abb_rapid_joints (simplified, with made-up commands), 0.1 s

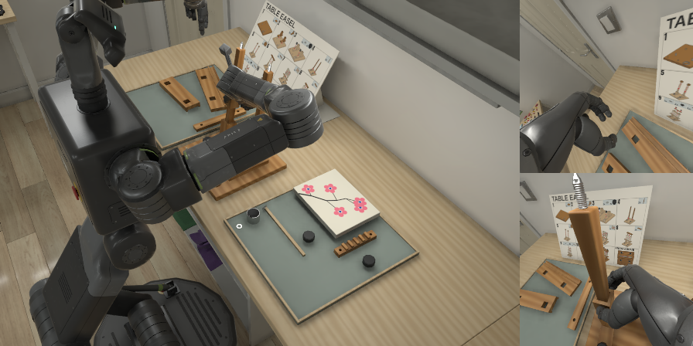R joints 106 11 -107 105 62 -45 130, 418 166 1042, -18 65 -74, 97 0 -24, 28, tips 14 25 124, 24 68 125, 6 69 125, -10 43 56, -22 42 51. L joints 125 66 -122 89 -113 84 -99, 503 522 1092, 0 0 -100, -50 -87 0, 32, tips 15 -23 124, 24 -70 125, 6 -70 125, -10 -40 66, -21 -39 59. Torso joints 327. Base. Camera -138 -875 1887, 38 61 -70, 85 -53 0
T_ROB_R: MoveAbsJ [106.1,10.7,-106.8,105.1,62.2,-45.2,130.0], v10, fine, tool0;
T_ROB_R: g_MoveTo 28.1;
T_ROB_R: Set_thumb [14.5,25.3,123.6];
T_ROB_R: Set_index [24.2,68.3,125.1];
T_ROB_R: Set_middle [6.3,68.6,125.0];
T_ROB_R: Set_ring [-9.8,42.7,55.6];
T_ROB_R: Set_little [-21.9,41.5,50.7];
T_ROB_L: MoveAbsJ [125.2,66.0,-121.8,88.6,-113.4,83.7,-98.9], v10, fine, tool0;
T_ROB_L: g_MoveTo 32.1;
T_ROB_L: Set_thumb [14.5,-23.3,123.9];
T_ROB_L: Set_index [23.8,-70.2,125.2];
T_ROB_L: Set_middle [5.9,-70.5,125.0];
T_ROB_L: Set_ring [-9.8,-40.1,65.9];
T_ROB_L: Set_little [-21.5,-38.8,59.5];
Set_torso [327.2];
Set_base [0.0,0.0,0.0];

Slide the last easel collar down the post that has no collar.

T_ROB_R: MoveAbsJ [103.0,10.1,-108.7,106.1,55.9,-45.2,134.3], v200, fine, tool0;
T_ROB_R: g_MoveTo 13.0;
T_ROB_R: Set_thumb [17.5,54.3,113.6];
T_ROB_R: Set_index [22.2,53.8,121.1];
T_ROB_R: Set_middle [5.9,54.6,120.0];
T_ROB_R: Set_ring [-9.9,42.9,55.3];
T_ROB_R: Set_little [-21.4,41.1,51.4];
T_ROB_L: MoveAbsJ [125.4,66.0,-121.7,88.6,-113.3,83.8,-99.0], v10, fine, tool0;
T_ROB_L: g_MoveTo 32.2;
T_ROB_L: Set_thumb [14.6,-23.2,123.9];
T_ROB_L: Set_index [23.8,-70.5,125.2];
T_ROB_L: Set_middle [6.0,-71.0,125.0];
T_ROB_L: Set_ring [-9.9,-40.3,65.5];
T_ROB_L: Set_little [-21.1,-39.3,59.1];
Set_torso [325.9];
